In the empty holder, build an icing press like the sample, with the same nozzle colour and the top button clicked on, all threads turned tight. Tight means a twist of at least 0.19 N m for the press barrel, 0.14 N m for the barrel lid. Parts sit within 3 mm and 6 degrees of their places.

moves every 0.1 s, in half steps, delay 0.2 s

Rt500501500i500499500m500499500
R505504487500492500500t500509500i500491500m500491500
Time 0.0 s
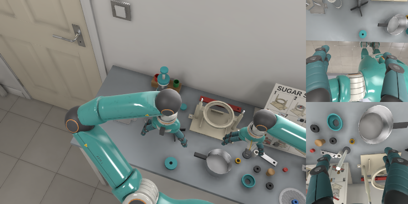C559 R594747341500600500406500535126t500425646i512574647m488574647e657699300 L514709334500600500594500465126t500575645i512426647m488426647e446682336

R513508464500480500500t500512500i500488500m500488500
R524514444500470500500t500511499i500489499m500489499
R533520431500460500500t500508499i500490499m500490499
R539528424500454500500t500506500i500489500m500489500
R543538423500452500500t500506500i500488500m500488500
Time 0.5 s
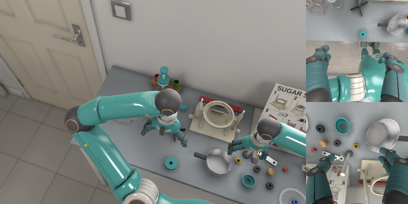C559 R598749332500600500402500519105t500438646i512560647m488560647e661701296 L514709334500600500594500465126t500575645i512426647m488426647e446682336

R534548433498454501500t500506500i500488500m500488500
R520556450497460499500t500507500i500489500m500489500e528522464
R507556471499466498500t500508500i500495500m500495500
R501552487500472500500t500509500i500496500m500496500
R500538496498482501500t500509500
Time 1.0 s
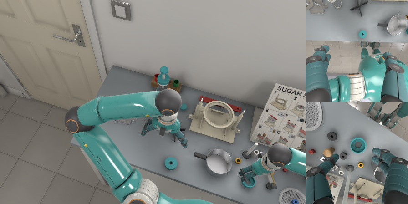C559 R606761315500600500402500478079t500448646i512544647m488544647e673707282 L514709334500600500594500465126t500575645i512426647m488426647e446682336

R499516498498492501500t500501500i500495500m500495500
R500502500500498500500t500513499i500486499m500486499
R500500500t500501500i500499500m500499500
Rt500501500i500503500m500503500
R498510501
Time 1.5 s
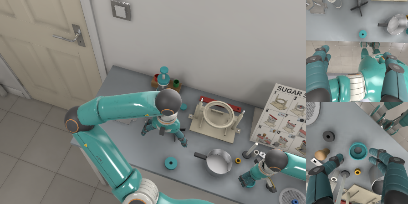C559 R606768314500600500406500467057t500460645i512534646m488534646e674711282 L514709334500600500594500465126t500575645i512426647m488426647e446682336

R496524502t500501500i500500501m500500501
R496532502t500503500i500497500m500497500
R499532503t500511499i500491499m500491499
R500522500t500505499i500496499m500496499
Rt500499500i500502500m500502500
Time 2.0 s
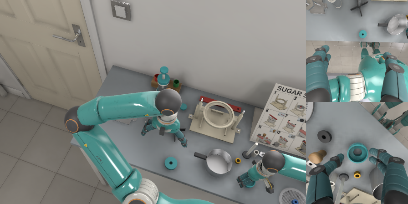C559 R606774314500600500406500467056t500462645i512535646m488535646e674714283 L514709334500600500594500465126t500575645i512426647m488426647e446682336

hold
hold
Rt500501500i500499500m500499500
Rt500505500i500495500m500495500
hold
Rt500505500i500495500m500495500
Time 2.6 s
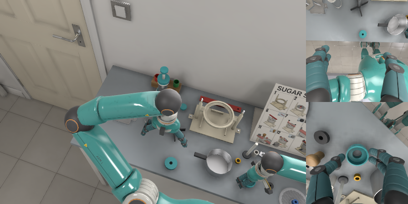C559 R606775314500600500406500467057t500463645i512536646m488536646e674715283 L514709334500600500594500465126t500575645i512426647m488426647e446682336

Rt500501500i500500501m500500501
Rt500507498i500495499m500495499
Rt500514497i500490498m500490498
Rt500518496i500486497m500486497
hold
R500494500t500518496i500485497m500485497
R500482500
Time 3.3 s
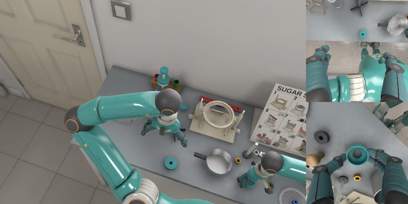C559 R606775314500600500406500467048t500468645i512532646m488532646e674715283 L514709334500600500594500465126t500575645i512426647m488426647e446682336

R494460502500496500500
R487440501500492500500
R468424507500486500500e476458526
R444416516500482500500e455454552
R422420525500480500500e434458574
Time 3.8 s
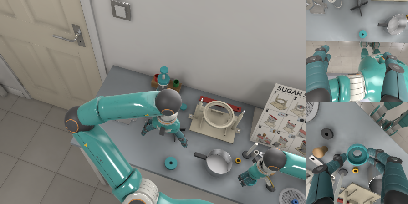C559 R602762315500600500408500461047t500468645i512532646m488532646e671709286 L514709334500600500594500465126t500575645i512426647m488426647e446682336

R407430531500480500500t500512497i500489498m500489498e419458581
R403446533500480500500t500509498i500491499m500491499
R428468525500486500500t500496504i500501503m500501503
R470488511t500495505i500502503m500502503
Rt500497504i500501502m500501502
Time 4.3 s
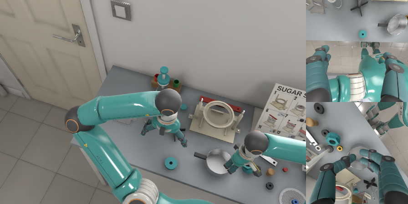C559 R580746322501600500416500446007t500489641i512514644m488514644e652699304 L513709334500600500594500465126t500575645i512426647m488426647e446682336

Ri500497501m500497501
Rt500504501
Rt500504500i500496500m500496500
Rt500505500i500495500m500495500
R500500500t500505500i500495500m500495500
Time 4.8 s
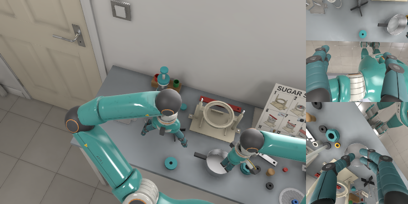C559 R580746322500600500416500446008t500488646i512513647m488513647e652699305 L514709334500600500594500465126t500575645i512426647m488426647e446682336

Rt500505500i500495500m500495500
R509506501500498500500t500491500i500507500m500507500
R532520504500494500500t500481500i500517500m500517500
R561534504500492500500t500474500i500524500m500525500
R583548501500488500500t500475500i500525500m500525500
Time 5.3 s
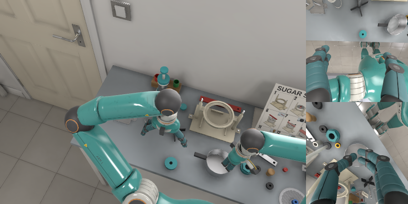C559 R583748323500600500417500444014t500484646i512515647m488515647e654701303 L513709334500600500594500465126t500575645i512426647m488426647e446682336

R591554500500486500500
R587554506500486500500
R571552517499488498500m500504500e543530453
R544548527499490498500i500502500e519520479
R520538526500492500500t500499500e507520495
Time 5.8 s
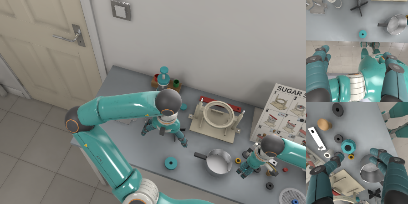C559 R605761324500600500424500435063t500459646i512539647m488539647e670711289 L514709334500600500594500465126t500575645i512426647m488426647e446682336

R506520515
hold
R500502500
R500500500
R500506500
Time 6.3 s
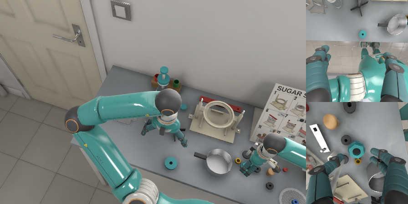C559 R607766328500600500426500432064t500459646i512540647m488540647e671714289 L514709334500600500594500465126t500575645i512426647m488426647e446682336

R501518502
R502532504
R502538504
R501536502t500501500i500499500m500499500
R499530503t500507499i500495499m500495499
